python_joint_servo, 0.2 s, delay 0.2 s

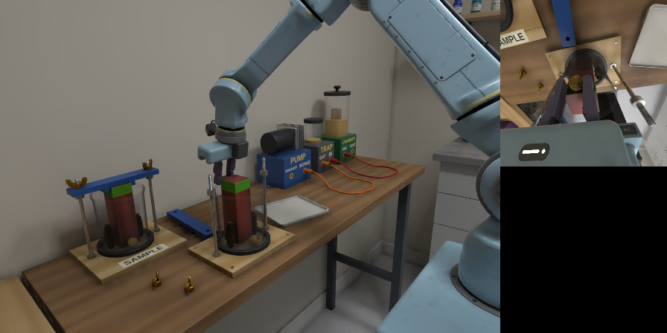R joints 6 35 23 101 -37 44 -161, 600 87 166, 18 0 -98, 0 -100 0, 26. Torso joints 585. Base. Camera 32 588 406, 67 -68 -28, -72 -69 -4
arm.servo_j([0.104, 0.611, 0.394, 1.770, -0.638, 0.767, -2.810])
arm.gripper.move(0.026)
torso.move(0.585)
base.move(0.000, 0.000, 0.000)

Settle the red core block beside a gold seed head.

arm.servo_j([0.121, 0.553, 0.409, 1.797, -0.631, 0.771, -2.816])
arm.gripper.move(0.058)
